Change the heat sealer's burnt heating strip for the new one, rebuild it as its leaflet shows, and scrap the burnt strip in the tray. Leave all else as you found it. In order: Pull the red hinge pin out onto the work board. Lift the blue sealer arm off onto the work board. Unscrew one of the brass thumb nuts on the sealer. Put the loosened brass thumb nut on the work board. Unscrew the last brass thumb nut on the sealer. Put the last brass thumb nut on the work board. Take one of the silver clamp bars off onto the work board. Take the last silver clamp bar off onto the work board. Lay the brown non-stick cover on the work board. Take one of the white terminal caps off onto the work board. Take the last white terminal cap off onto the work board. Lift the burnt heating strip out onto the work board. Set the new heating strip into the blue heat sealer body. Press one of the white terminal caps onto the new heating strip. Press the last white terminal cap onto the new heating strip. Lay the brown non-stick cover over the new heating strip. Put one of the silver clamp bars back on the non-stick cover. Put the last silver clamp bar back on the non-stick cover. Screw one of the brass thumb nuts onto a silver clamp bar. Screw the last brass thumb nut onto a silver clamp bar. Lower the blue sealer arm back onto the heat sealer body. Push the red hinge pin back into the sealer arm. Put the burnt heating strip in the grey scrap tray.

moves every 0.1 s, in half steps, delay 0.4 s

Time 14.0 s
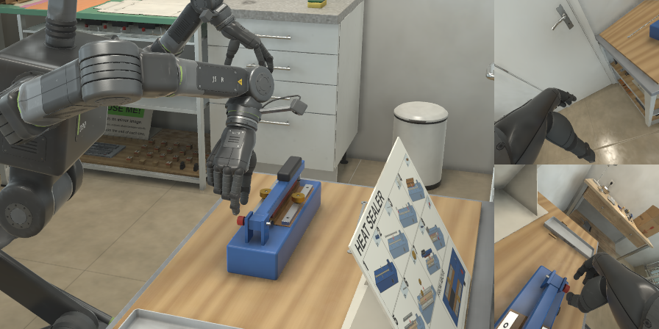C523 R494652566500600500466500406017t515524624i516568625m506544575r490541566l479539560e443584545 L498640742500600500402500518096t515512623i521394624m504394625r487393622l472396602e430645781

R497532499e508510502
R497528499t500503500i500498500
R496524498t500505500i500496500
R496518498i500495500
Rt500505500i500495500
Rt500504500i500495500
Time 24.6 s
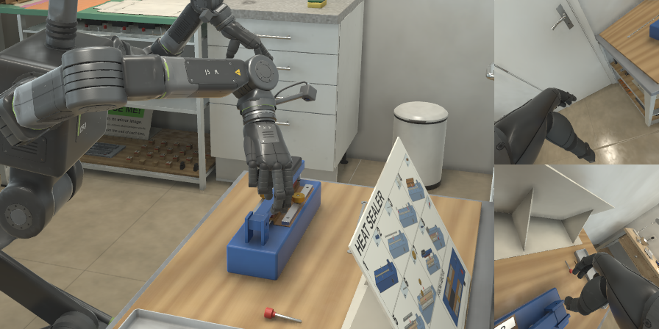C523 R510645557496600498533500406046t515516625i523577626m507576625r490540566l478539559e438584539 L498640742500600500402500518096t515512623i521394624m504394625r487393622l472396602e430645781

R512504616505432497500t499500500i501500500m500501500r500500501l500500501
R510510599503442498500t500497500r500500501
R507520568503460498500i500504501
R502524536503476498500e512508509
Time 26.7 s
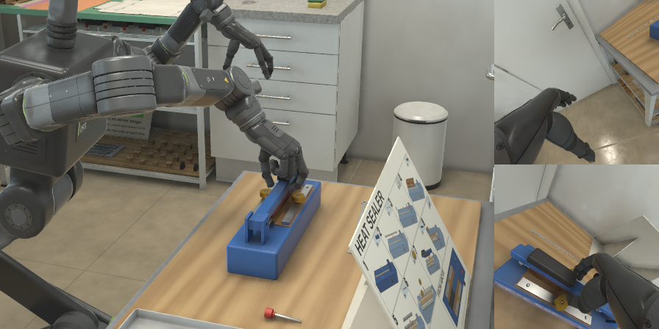C523 R516658602500600500594500466031t515524624i523569625m507571625r490540566l479539560e448590546 L498640742500600500402500518096t515512623i521394624m504394625r487393622l472396602e430645781

Rt499504500i500501500m500496500
Rt499499500m500498500
Rt500507498i499495499m500497499r500500499l500500499
Rt501515495i499491497m499493497r500500497l500500497
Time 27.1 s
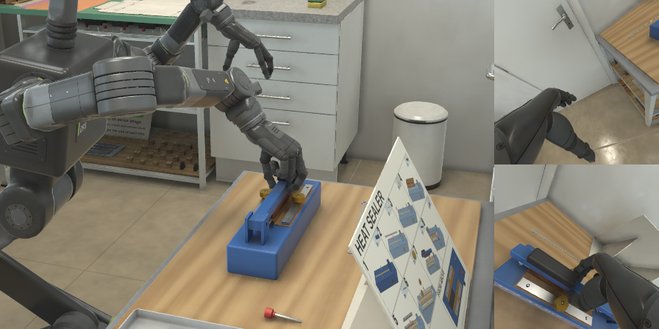C523 R516659602500600500594500466023t516528624i524565626m507566625r490540566l479539560e448590546 L498640742500600500402500518096t515512623i521394624m504394625r487393622l472396602e430645781

R496492498t502521493i499488497m499490496
R496482498r500500497l501500497
R497470499r500500497l501501498
R499464498l501501498e493480504
R499462498r500500497l500500498
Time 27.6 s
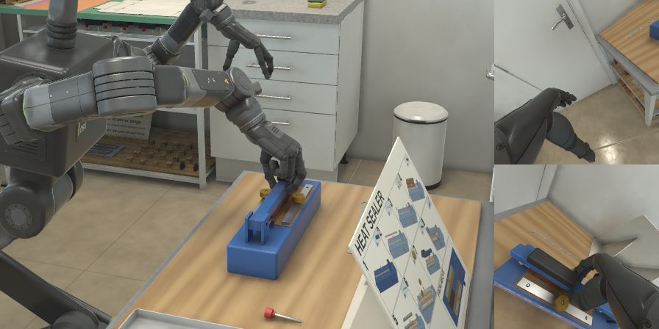C523 R516659602500600500594500466020t515530624i523564625m506564625r490540564l479539558e448590546 L498640741500600500402500518096t515512623i521394624m504394625r487393622l472396602e430645781

R499464498
R499472498r500500497l500500498
hold
Rr500501498l500501498
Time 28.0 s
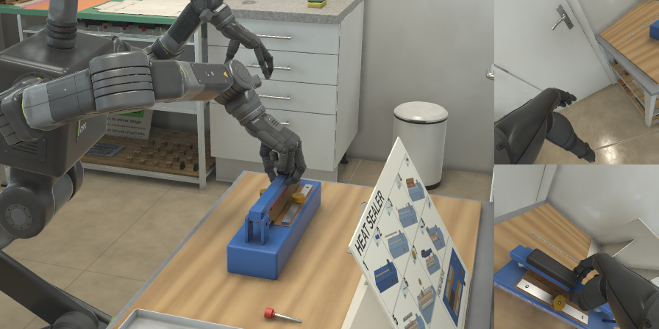C523 R516654602500600500594500466019t515530624i524563626m506564625r490540561l479540555e447588546 L498640741500600500402500518096t515512623i521394624m504394625r487393622l472396602e430645781

R497496499
hold
Ri498489496r500501499l500501499
hold
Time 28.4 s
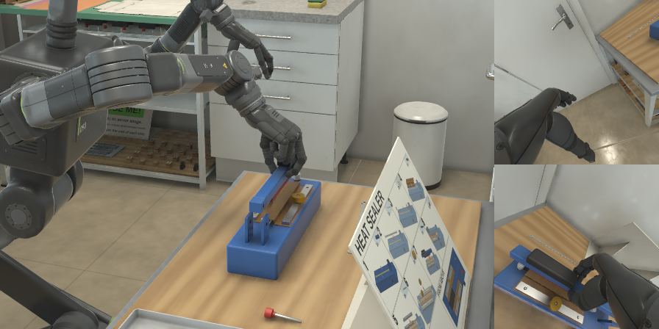C523 R516650602500600500594500466019t515530624i524563626m506564625r490540558l479540553e446586547 L498640741500600500402500518096t515512623i521394624m504394625r487393622l472396602e430645781

hold
R474496504r499501499
R452496510
R436498514502500499500
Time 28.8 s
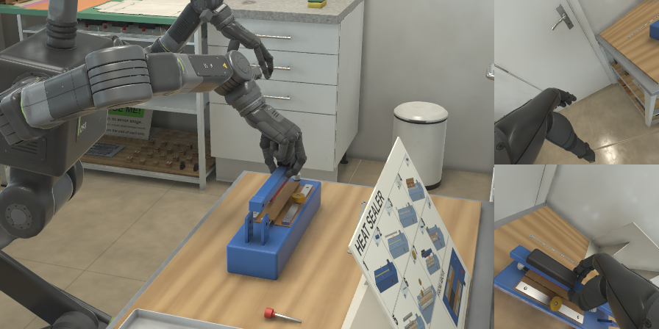C523 R516650602500600500594500466019t515530624i524563625m506564625r490541557l478541552e446586547 L498640742500600500402500518096t515512623i521394624m504394625r487393622l472396602e430645781

R440502512e486490492
R451504511502500499500
R464506505
R469512507502500499500
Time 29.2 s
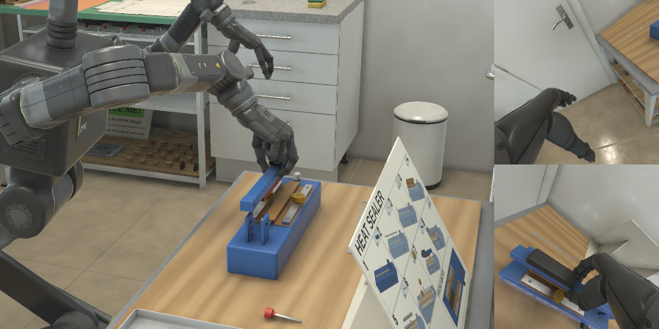C523 R510650603500600500594500466019t515530624i524563625m506564625r490542556l478542551e445586545 L499640741500600500402500518096t515512623i521394624m504394625r487393622l472396602e430645781

R471520506
R469526507503500501500
R471526506
R473528505
